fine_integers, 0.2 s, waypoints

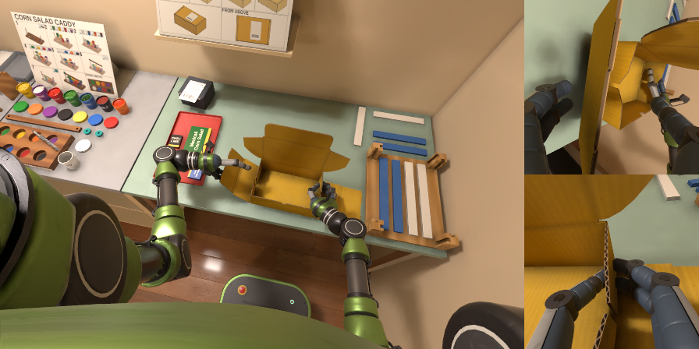R 527 -111 34, 87 12 -47, 10 -99 -6, 0, tips 0 -6 145, 12 8 147, -12 9 146. L 490 189 96, 20 -75 -63, 6 -63 77, 91, tips 0 55 146, 12 -53 147, -12 -53 147. Base. Camera 94 15 891, 45 10 -89, 21 -98 0
52673,-11095,3425,-26105,-861,-15505,0,0,-554,14530,1151,818,14679,-1151,866,14552,48962,18873,9600,22555,1810,1952,9094,0,5474,14564,1151,-5338,14717,-1151,-5322,14708,0,0,0

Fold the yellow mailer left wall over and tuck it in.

52545,-11067,2925,-25821,-955,-15966,0,0,1921,13038,1152,-1086,13674,-1152,-974,13723,50924,18574,9764,21924,1911,2230,9135,0,5443,14559,1152,-5377,14713,-1152,-5305,14702,1,6,-1
